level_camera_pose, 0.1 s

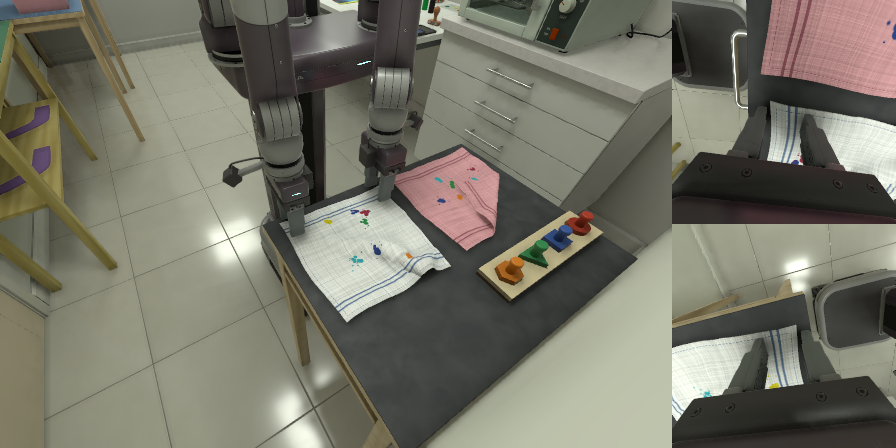R -81 460 422, 1 100 -3, -47 3 88, 44. L 100 459 523, 1 100 -1, 46 -2 -89, 44. Base. Camera 1256, 1 74 67, 100 -2 0
R480615356501600497453503588044 L525615381501600499546498411044 B500500500

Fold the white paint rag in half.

R480616355
